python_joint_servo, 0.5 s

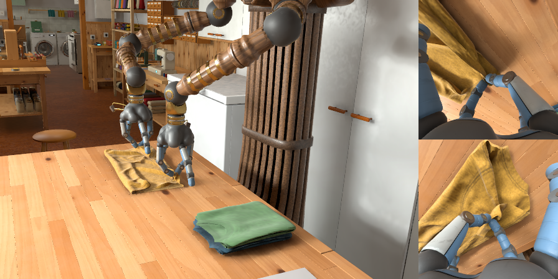R joints 35 71 -108 106 66 -79 -98, 587 -68 914, 0 0 -100, -100 10 0, 0, tips 0 -4 175, 140 0 161, 0 15 175, -140 0 161. L joints 50 89 -125 110 75 -58 60, 582 264 904, 0 0 -100, -100 10 0, 0, tips 0 5 175, 140 0 160, 1 -15 175, -138 0 161. Torso joints 473. Base. Camera 1242 1494 1440, -52 -80 -28, -84 54 3
right.servo_j([0.612, 1.243, -1.883, 1.843, 1.159, -1.371, -1.719])
right.gripper.move(0.000)
right.move_thumb(0.000, -0.004, 0.175)
right.move_index(0.140, 0.000, 0.161)
right.move_middle(0.000, 0.015, 0.175)
right.move_ring(-0.140, 0.000, 0.161)
left.servo_j([0.866, 1.547, -2.180, 1.919, 1.307, -1.008, 1.040])
left.gripper.move(0.000)
left.move_thumb(0.000, 0.005, 0.175)
left.move_index(0.140, 0.000, 0.160)
left.move_middle(0.001, -0.015, 0.175)
left.move_ring(-0.138, 0.000, 0.161)
torso.move(0.473)
base.move(0.000, 0.000, 0.000)

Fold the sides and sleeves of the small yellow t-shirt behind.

right.servo_j([0.599, 1.240, -1.874, 1.805, 1.167, -1.365, -1.744])
right.move_thumb(0.000, 0.010, 0.165)
right.move_middle(0.000, 0.004, 0.170)
left.servo_j([0.862, 1.538, -2.181, 1.898, 1.310, -1.006, 1.026])
left.move_thumb(0.000, -0.010, 0.165)
left.move_index(0.139, 0.000, 0.161)
left.move_middle(0.000, -0.003, 0.169)
left.move_ring(-0.140, 0.000, 0.160)
